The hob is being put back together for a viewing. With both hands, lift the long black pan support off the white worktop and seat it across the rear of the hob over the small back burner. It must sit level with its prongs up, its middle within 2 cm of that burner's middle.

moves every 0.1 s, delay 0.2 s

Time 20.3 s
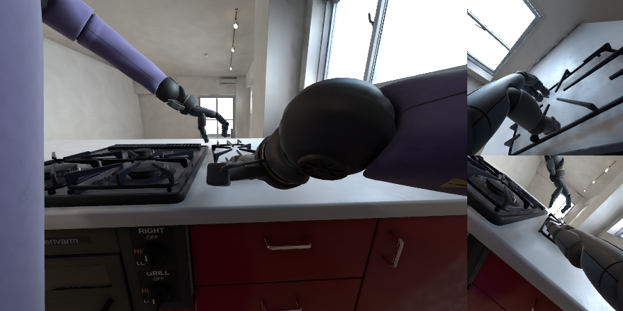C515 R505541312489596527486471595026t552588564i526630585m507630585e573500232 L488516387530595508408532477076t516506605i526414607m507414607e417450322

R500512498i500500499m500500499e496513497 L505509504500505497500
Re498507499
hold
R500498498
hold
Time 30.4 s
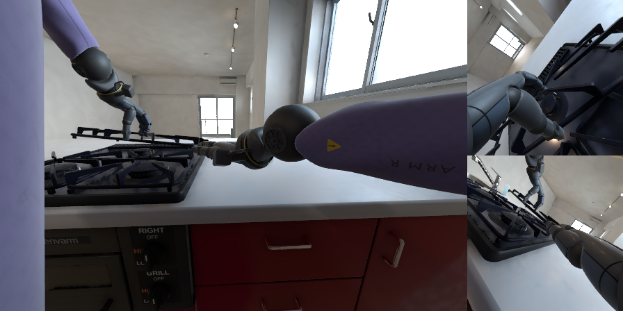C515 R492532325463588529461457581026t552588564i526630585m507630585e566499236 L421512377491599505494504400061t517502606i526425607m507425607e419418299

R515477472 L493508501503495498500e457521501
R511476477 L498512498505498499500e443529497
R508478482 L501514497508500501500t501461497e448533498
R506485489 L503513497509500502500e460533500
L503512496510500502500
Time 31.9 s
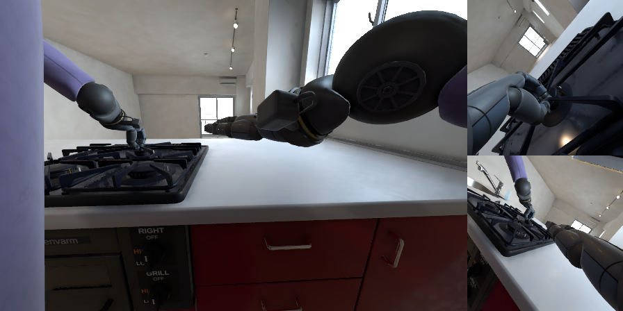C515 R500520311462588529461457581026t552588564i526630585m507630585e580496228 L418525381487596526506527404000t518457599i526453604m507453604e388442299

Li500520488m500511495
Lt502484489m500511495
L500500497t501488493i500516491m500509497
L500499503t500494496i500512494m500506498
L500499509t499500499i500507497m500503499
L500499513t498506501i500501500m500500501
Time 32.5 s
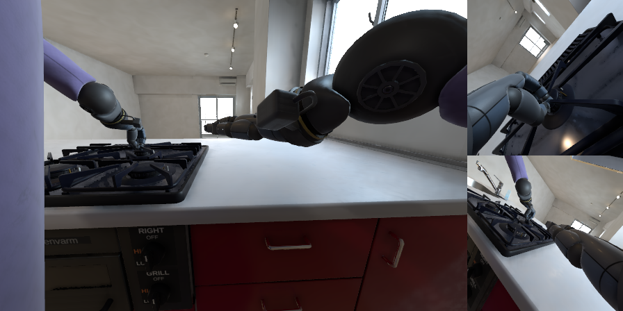C514 R500520311462588529461457581026t552588564i526630585m507630585e580496229 L418524382487596526506527404000t517460600i526457605m507457605e389442300

L499499514t498509504i500496504m500497503
L499499512t498509503
L499499509
L499500506t500503501i500498501m500499500
L499500504t500502501
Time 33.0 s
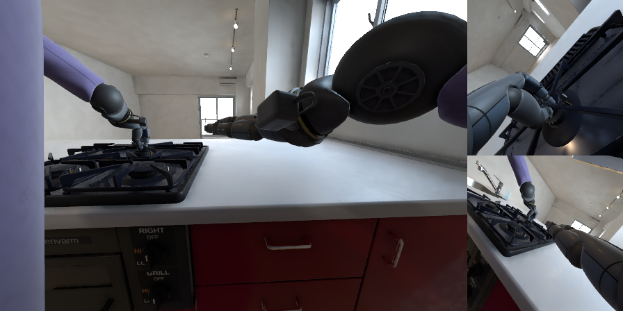C514 R500520311462588529461457581026t552588564i526630585m507630585e580496229 L418524389487596526506526404000t515470603i526456607m507456607e390445304

Lt501501501i500499500
Lt502495498i500506497m500504498
Lt503481492i500515491m500509495
Lt505470484i500522484m500513493
Lt504475487i500518487m500509495
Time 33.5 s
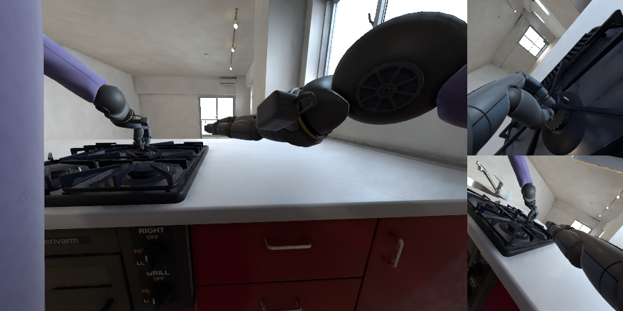C514 R500520311462588529461457581026t552588564i526630585m507630585e580496229 L417524391487596525506526404000t517466602i526460604m507460604e390445304

Lt503484492i500512492m500505497
L500492498t501491496i500507495m500502499
L500486497t501496498i500504497m500499500
L499479498496500499500t500504502i500495502m500491504
L498477499491500497500t499526505i500471506m500470506e526469500
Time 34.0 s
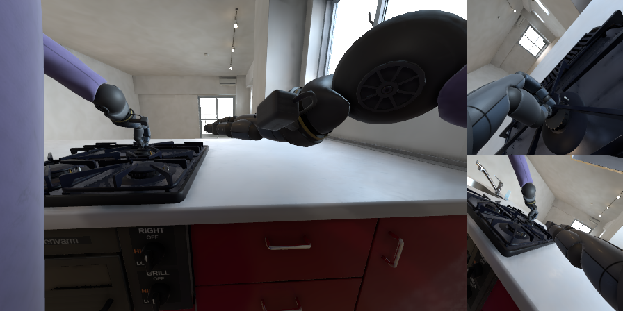C514 R500520311462588529461457581026t552588564i526630585m507630585e580496229 L417522390487596525506526404000t517465602i526460605m507460605e391443303

L500482502490500496500t499543503i500453504m500452504e534470505
L501491504491500496500t500539500i500456499e530483510
L500497506491500496500t500527496m500477497e518497511
L499499507490500496500t501512497m500489497e501511509
L499500507489500495500m500496498e487522508
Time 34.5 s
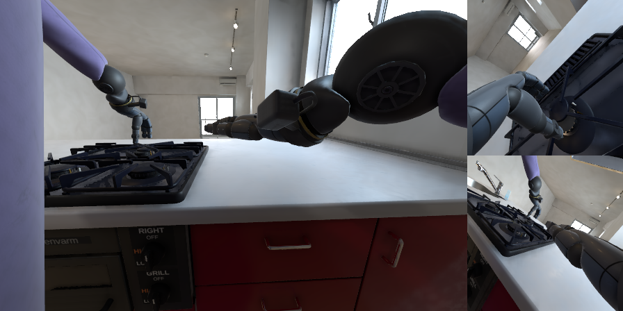C514 R500520311462588529461457581026t552588564i526630585m507630585e580496229 L417516392493599508507509401080t516507605i526411609m507411609e403432305

L500500506489501495500i500498499
L500500504489501496500
L501500501493501497500t500499500
Li500501500
L500497498
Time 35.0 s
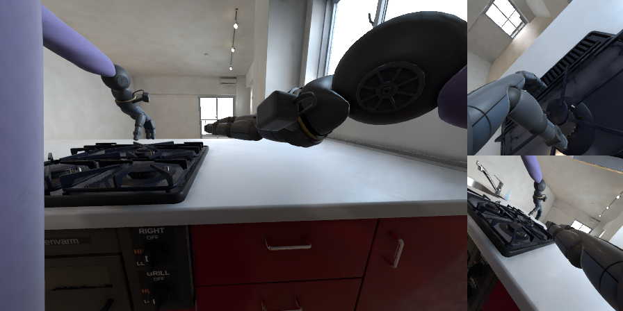C515 R500520311462588529461457581026t552588564i526630585m507630585e580496228 L418517395501599490505490401083t517512604i526407607m507407607e397444309

hold
L500500498
L501507496
L502515494
L501517494
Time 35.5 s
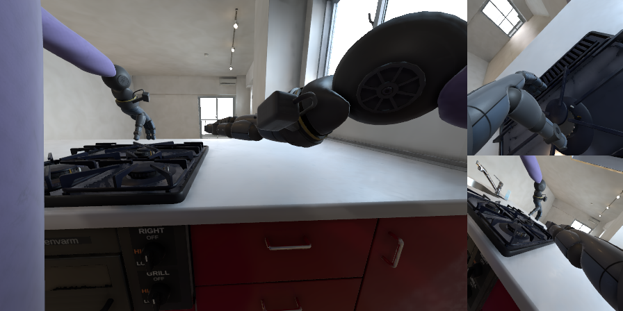C514 R500520311462588529461457581026t552588564i526630585m507630585e580496229 L418519394501599490505490401083t517512604i526408607m507408607e397444309

L500515494
L500510495
L501506494
L501502491
L501499489
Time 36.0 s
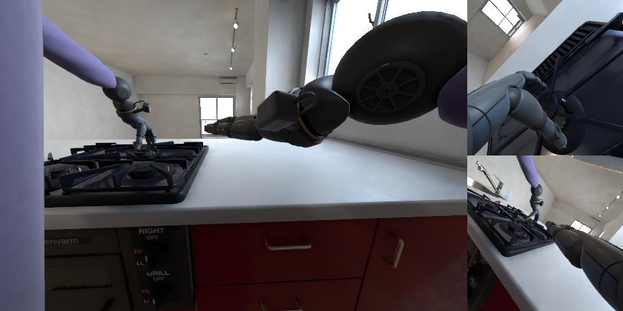C514 R500520311462588529461457581026t552588564i526630585m507630585e580496228 L418526392501599490505490401083t517511604i526408607m507408607e397445310

L502497487
L501497487
L501498489
L500498492e505494500
L500498495e505497501
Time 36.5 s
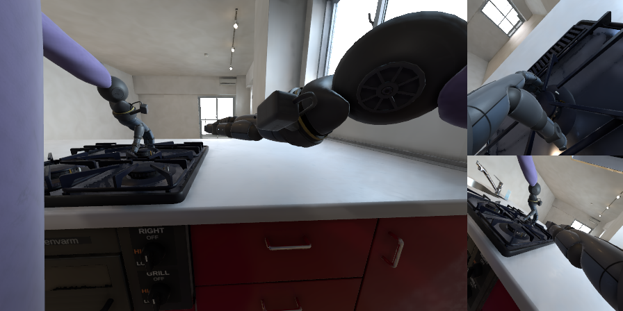C514 R500520311462588529461457581026t552588564i526630585m507630585e580496229 L419526387501599490505490401083t517511604i526408607m507408607e398441308

Le502501502
hold
hold
L499495500
L499489502
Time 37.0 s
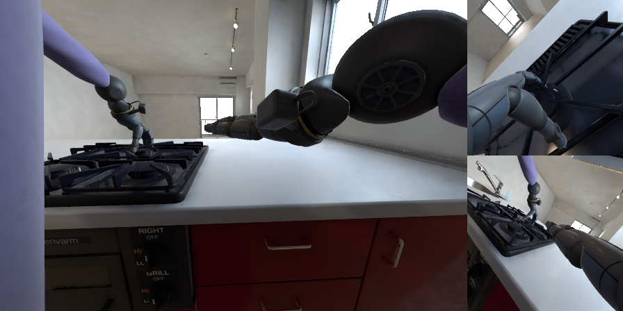C514 R500520311462588529461457581026t552588564i526630585m507630585e580496229 L419526386501599490505490401083t517511604i526408607m507408607e399439307

L500477503
L500467501
L501459497
L501456491
L502456480
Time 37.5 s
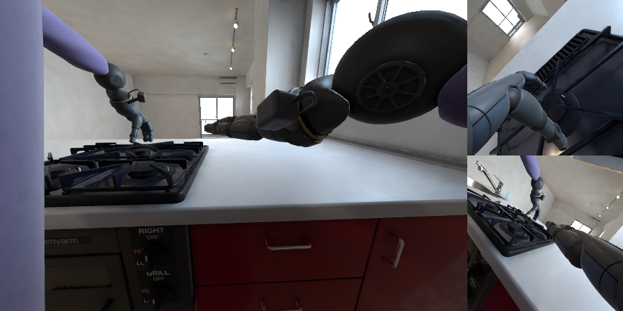C514 R500520311462588529461457581026t552588564i526630585m507630585e580496229 L419511387501600490505490401083t517511604i526408607m507408607e396437303

L502460470e499473472
L502467461e494477467
L503472456e483489464
L504476454e475501463
L503477456e474508466
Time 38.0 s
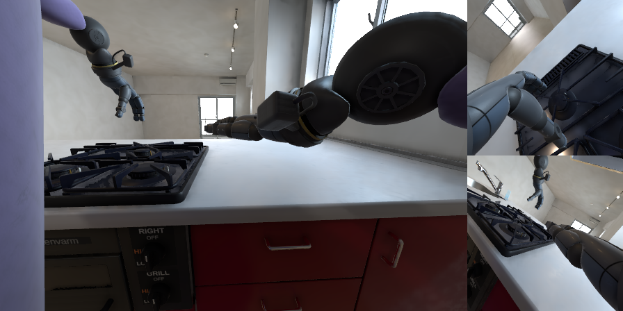C514 R500520311462588529461457581026t552588564i526630585m507630585e580496229 L419495371500600490505490401083t517511604i526408607m507408607e391426286

L503480465499500500500e478511475
L502483475e485510485
L501490487e493506494
L500496495
hold
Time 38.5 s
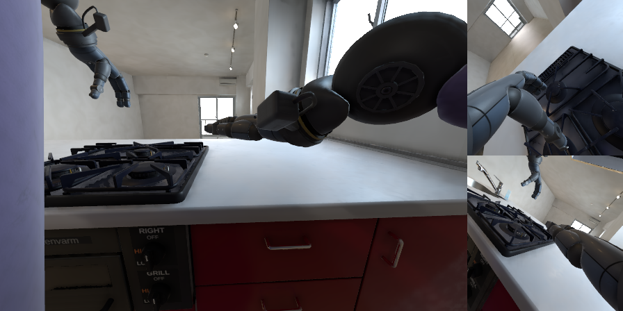C514 R500520311462588529461457581026t552588564i526630585m507630585e580496229 L420486355500600490506490401083t517511604i526408607m507408607e381430273

hold
hold
hold
hold
hold
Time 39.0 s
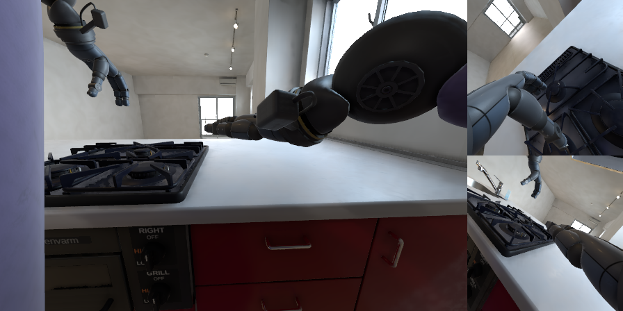C514 R500520311462588529461457581026t552588564i526630585m507630585e580496229 L420486355500599490506490401083t517511604i526408607m507408607e381430273

hold
hold
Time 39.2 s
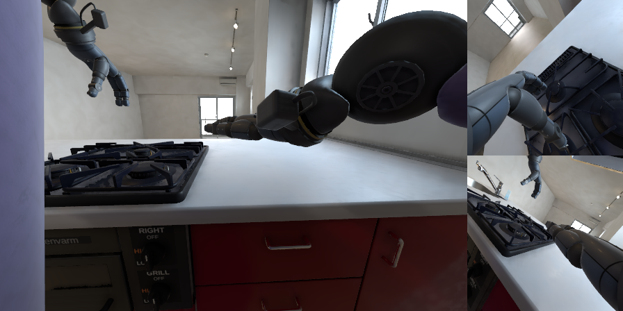C514 R500520311462588529461457581026t552588564i526630585m507630585e580496229 L420486355500599490506490401083t517511604i526408607m507408607e381430273

hold
hold
hold
hold
hold
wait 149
done
